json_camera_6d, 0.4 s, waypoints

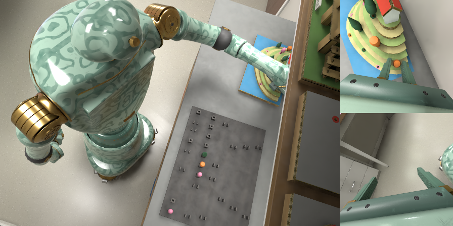R -647 81 1410, -48 -52 71, 81 5 58, 110. L 478 -125 1195, 25 7 97, 59 78 -21, 27. Base. Camera 1945, 11 -34 -93
{"right": {"position": [-0.647, 0.081, 1.410], "rotation": [0.339, -0.850, -0.404, 0.811, 0.047, 0.582], "gripper": 0.110}, "left": {"position": [0.478, -0.125, 1.195], "rotation": [0.766, -0.623, -0.158, 0.591, 0.779, -0.209], "gripper": 0.027}, "base": [0.000, 0.000, 0.000]}

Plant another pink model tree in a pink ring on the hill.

{"right": {"position": [-0.648, 0.081, 1.410], "rotation": [0.339, -0.850, -0.404, 0.812, 0.047, 0.582], "gripper": 0.110}, "left": {"position": [0.472, -0.127, 1.159], "rotation": [0.789, -0.590, -0.170, 0.548, 0.801, -0.241], "gripper": 0.027}, "base": [0.000, 0.000, 0.000]}
